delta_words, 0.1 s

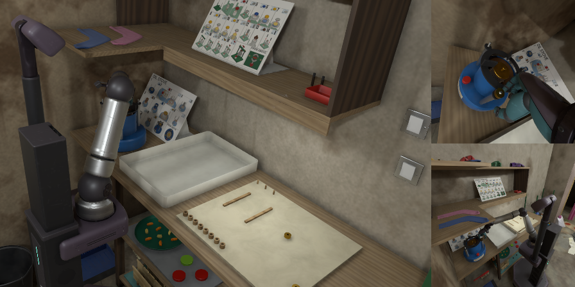R -386 788 1741, 0 100 0, -7 0 100, 25, tips 15 20 124, 14 76 125, 6 44 74, -10 40 66, -21 39 59. Base. Camera 1008, 4 46 88, 100 -9 0

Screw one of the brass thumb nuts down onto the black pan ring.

R right 1 near 1 tipaway 0 close 15t500501500i501491499m500500500r500500500l500500500 B500500500
